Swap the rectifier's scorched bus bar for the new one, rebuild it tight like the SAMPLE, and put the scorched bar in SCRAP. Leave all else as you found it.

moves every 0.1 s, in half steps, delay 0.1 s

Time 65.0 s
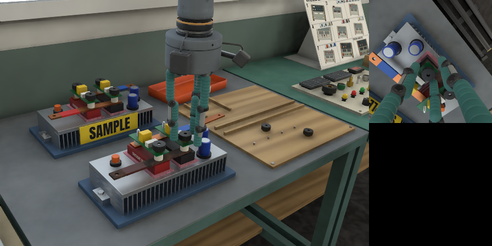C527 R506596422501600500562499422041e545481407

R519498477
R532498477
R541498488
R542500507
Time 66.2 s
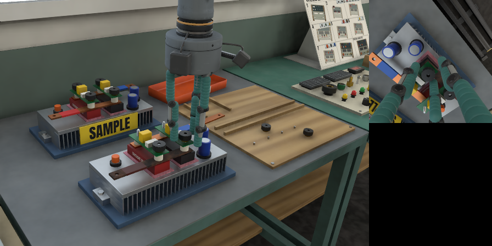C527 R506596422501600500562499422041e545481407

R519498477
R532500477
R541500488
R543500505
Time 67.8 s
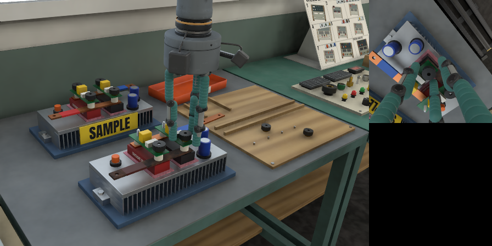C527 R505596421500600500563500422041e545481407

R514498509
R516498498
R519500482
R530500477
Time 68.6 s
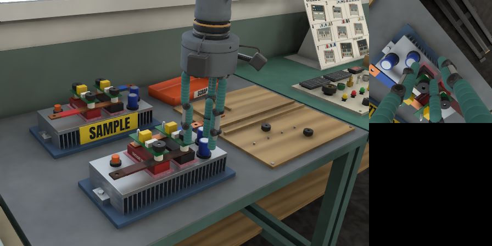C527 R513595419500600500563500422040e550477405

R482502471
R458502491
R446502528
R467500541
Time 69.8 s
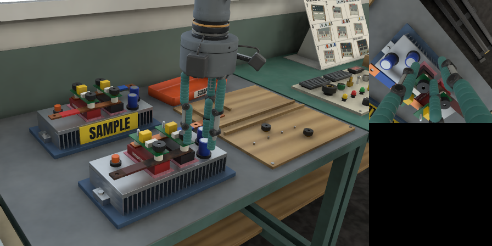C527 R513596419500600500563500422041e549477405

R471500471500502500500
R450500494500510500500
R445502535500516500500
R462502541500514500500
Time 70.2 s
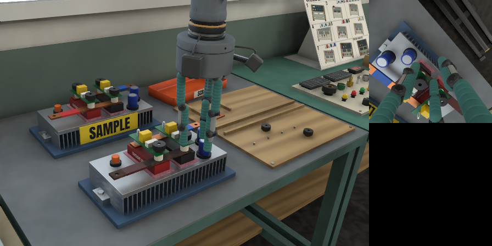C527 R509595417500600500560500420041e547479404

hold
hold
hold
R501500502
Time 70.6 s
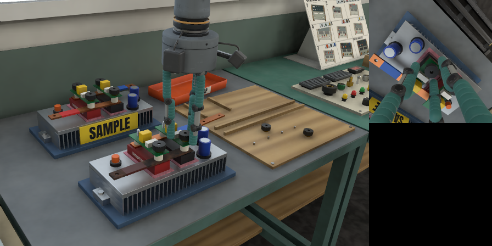C527 R504596422500600500555500417041e544481408

hold
hold
hold
R500500500
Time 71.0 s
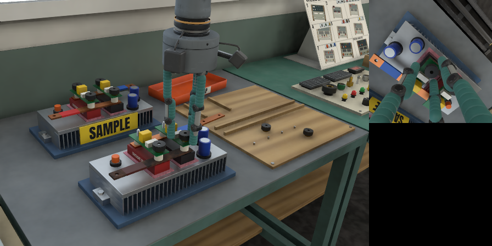C527 R504596422500600500555500417041e544481408

hold
hold
hold
R500500500500500500475
hold
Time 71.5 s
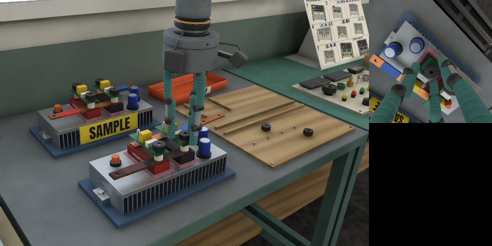C527 R504596422500600500555500417041e545481408

hold
hold
hold
R500500504
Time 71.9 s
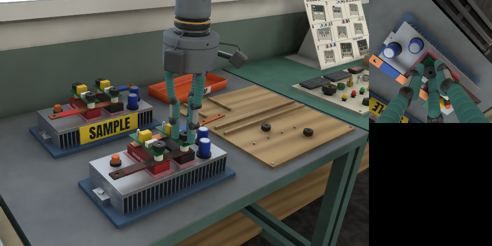C527 R504596422500600500555500417024e544481407

hold
hold
R500498504500492500490
R500496504500480500500
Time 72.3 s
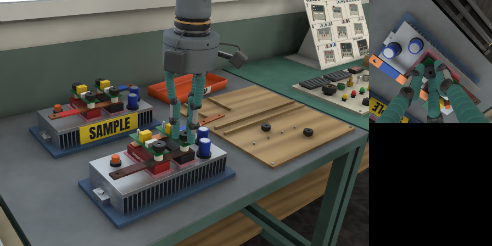C527 R504596422500600500555500417023e544481407

R500494504500474500500
R500492504500476500500
R500492504501482502500
R499490503
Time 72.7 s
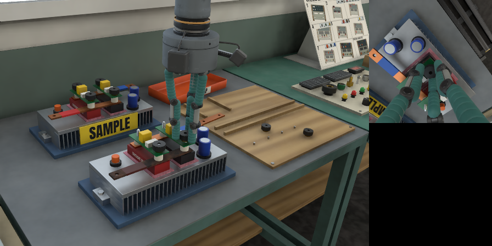C527 R504596422501600499566499425023e545481408

R499486503502498499500
R499474503
R510464509
R529460519
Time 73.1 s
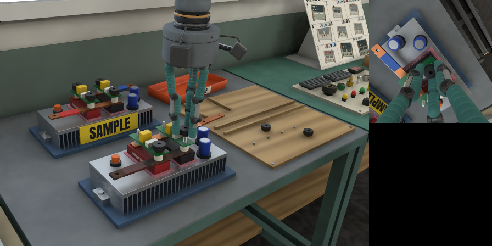C527 R504592422500600500569500427022e546479408

R550468534
R569484550500502500500
R581500558500504500500
R586508561499504498500
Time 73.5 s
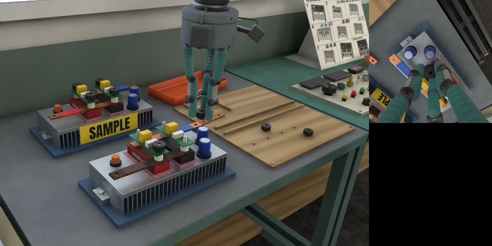C527 R514586429499600500569501427022e556474410

R586514559499504498500
R586518559
R586522559501502497500
R584526559501504497500
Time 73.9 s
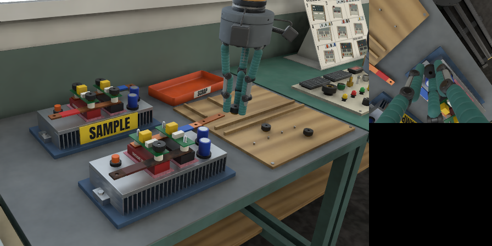C527 R533588442499600500567500426022e565471418

R584528559
R583530558499504498500
R582534556e523512553
R580536555502502499500e522520549
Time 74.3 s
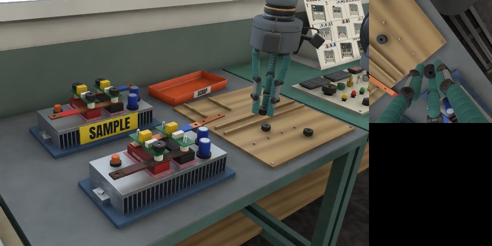C527 R551595454500600499565500424022e571471430

R577540553502502499500e523526553
R577546553501504497500e525530563
R568554548
R557562542504502499500
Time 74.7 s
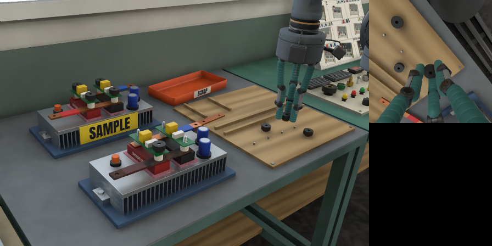C527 R569604466499600499563499423022e577476443

R536564527
R515556511
R501542502
R498528501e493524505
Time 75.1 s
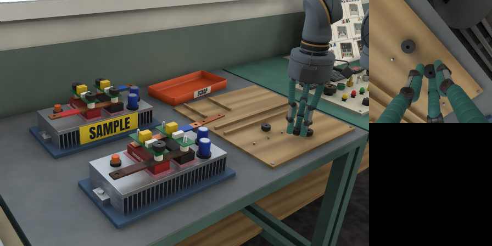C527 R578617472500600499563500422022e580486457

R500514500e497516497
R499504498e499506496
hold
R500502500
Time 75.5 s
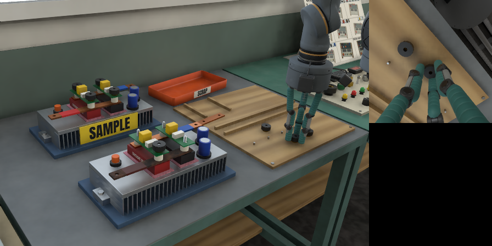C527 R577621472500600500563500422022e579489458

hold
R502500499500500500518
hold
R500500500
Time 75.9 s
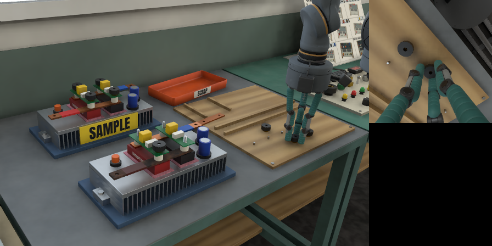C527 R577621472500600500563500422024e579490458

hold
hold
hold
R500488500
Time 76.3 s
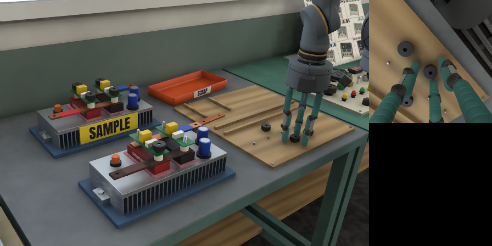C527 R577621472500600500563500422041e579489458

R500464500
R489446494
R470438479
R449440462
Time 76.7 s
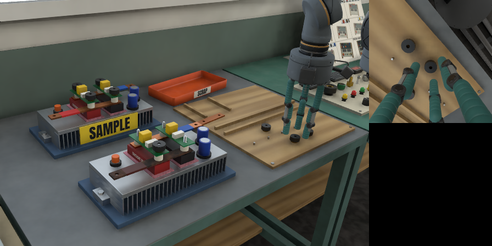C527 R577614471500600500563500422041e580484453

R431446450
R421454441
R417460438
R416464439
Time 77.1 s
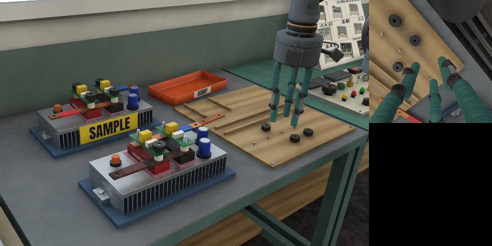C527 R563602462500600501563500422041e573476436

R416466439
R416470439498500501500
R416474439
R413476438
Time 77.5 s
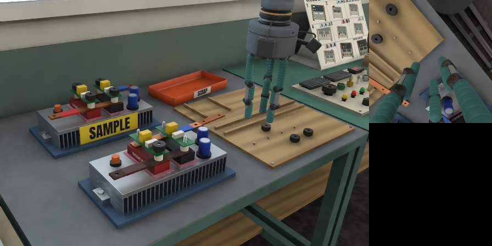C527 R545594449501600501563500422041e566473421

R413478438
R415480437
R416482439
R413484438
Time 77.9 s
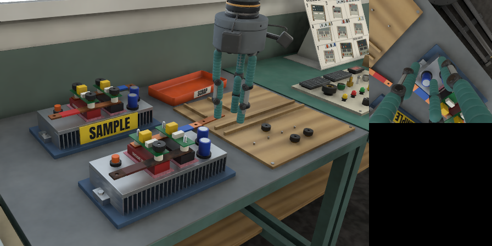C527 R526589436501600501562500422041e559474410

R413488438
R412494436
R413500438
R422512445
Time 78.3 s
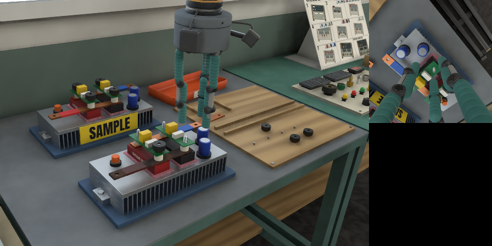C527 R507587422501600500562500422041e550478403

R440528457
R462536474
R483540490
R497532499
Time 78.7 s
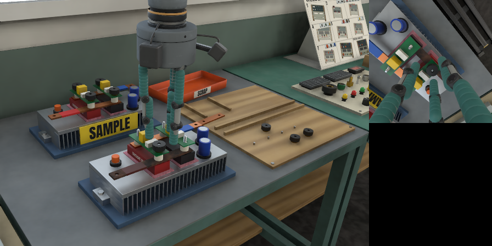C527 R494591412501600500562500422041e541485399

R501516502
hold
hold
hold
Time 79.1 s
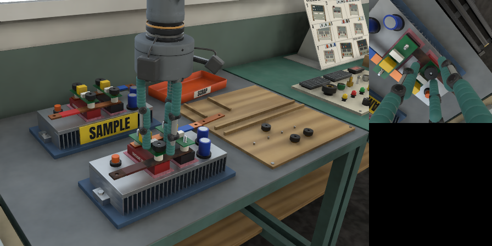C527 R493596412500600500562500422041e539487399

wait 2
R499498498
hold
R499500498
hold
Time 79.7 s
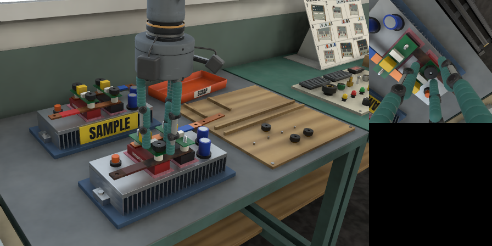C527 R493595412500600500562500422041e539487399

hold
R508500503
R514500503
R516500492
R520500479499500498500
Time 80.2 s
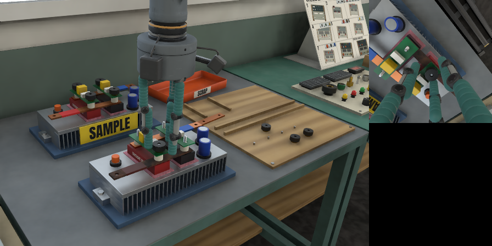C527 R494596412499600500563501422041e540486399

R532500477
R543500483
R548500496
R537500511
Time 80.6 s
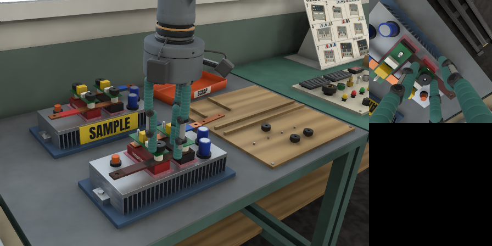C527 R498596408499600500563501422041e543484396

R509500494
R483500472
R457500489
R446502526
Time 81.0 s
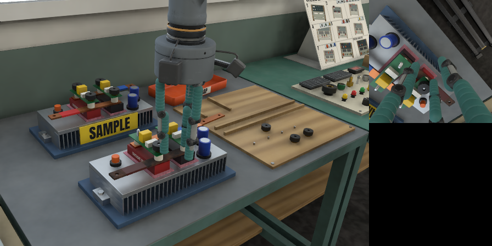C527 R501595407500600499563500422041e544483395

R467502541
R498502529
R516498498
R522498479
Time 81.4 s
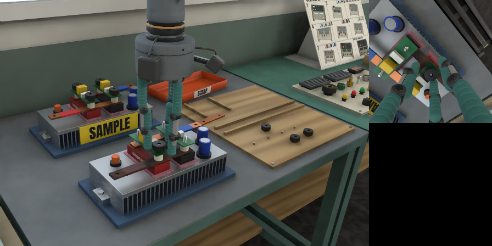C527 R494596413500600499562499422041e539487399

R532498477
R537498490
R539498506
R531498514
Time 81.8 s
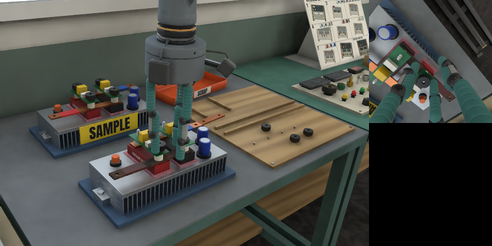C527 R498596408499600500563500422041e543484397

R508500493
R483500472
R458502491
R446502528
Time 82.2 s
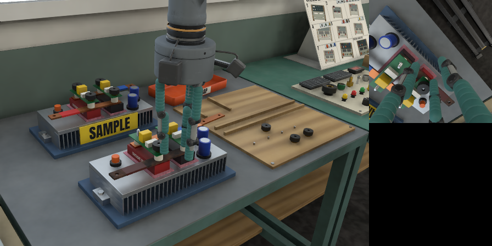C527 R501595407500600500563500422041e544483395

R467502541
R498500527
R516498496
R521498477
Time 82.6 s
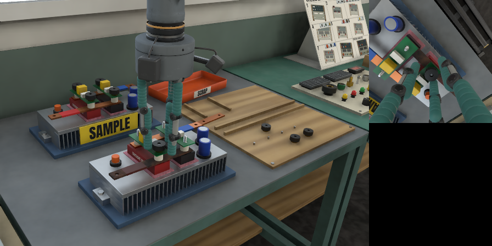C527 R494596413501600499562499422041e539487400

R532498477
R539498489
R539498506
R531500514
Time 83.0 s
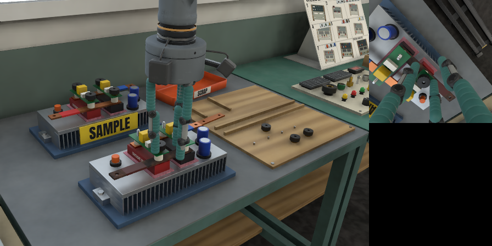C527 R498596408499600500563500422041e543484397

R508500493
R483500472
R456500492
R446502528
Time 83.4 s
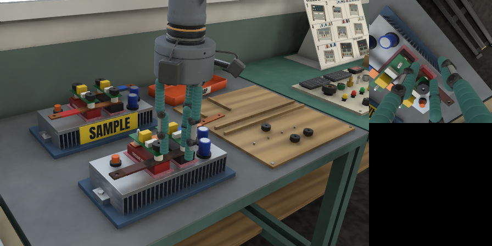C527 R500595407500600500563500422041e544483395

R469502540
R500500526
R516498496
R519498477
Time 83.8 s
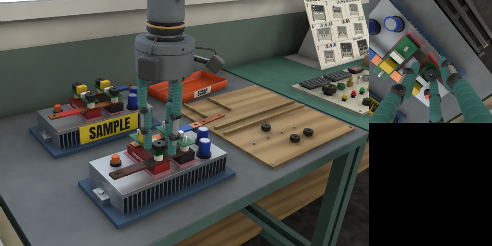C527 R494596413501600499562499422041e539486400

R532500477
R539500489
R539500506
R531500514
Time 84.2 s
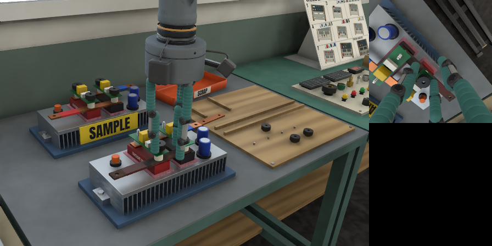C527 R499596408499600500563500422041e543484397

R509500494
R483500472
R457500489
R446500526
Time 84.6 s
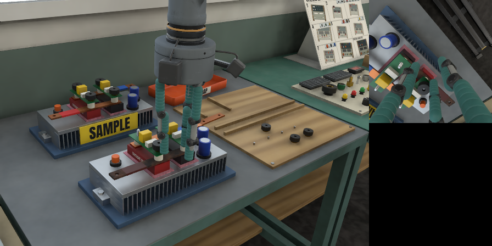C527 R500595407500600499563500422041e543483396

R467502541
R498502527
R516498498
R522498479
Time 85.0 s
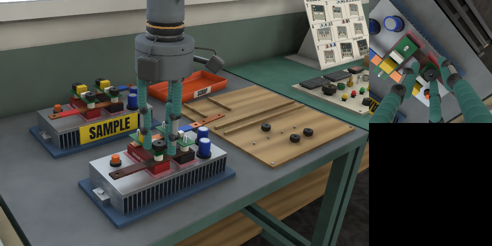C527 R494596413501600499562499422041e539487400

R530498477
R539498489
R539498506
R531500514
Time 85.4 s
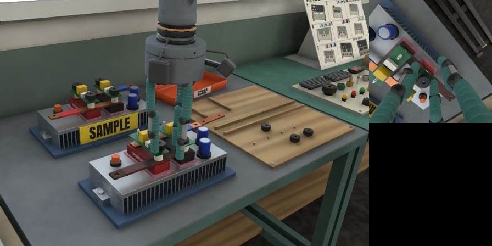C527 R498596408499600500563500422041e543484397

R509500494
R483500472
R457500489
R446502526
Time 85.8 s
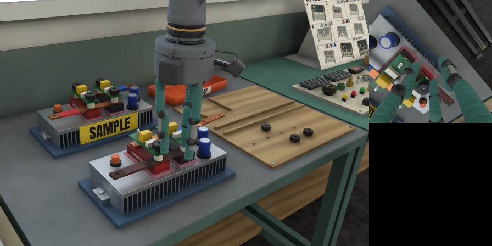C527 R500595407500600499563500422041e543483396

R460502535
hold
hold
hold
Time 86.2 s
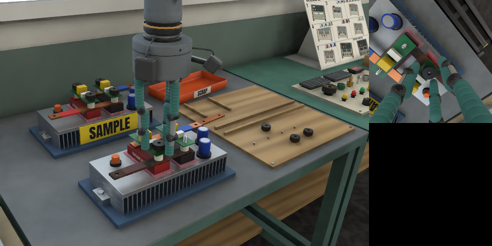C527 R493596411501600499562499422041e538487399

hold
hold
R499500503
R499500503
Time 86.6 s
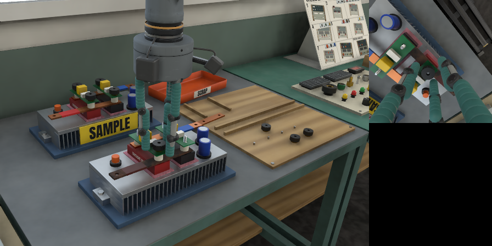C527 R493596411500600500563500422041e539487399

hold
hold
hold
hold
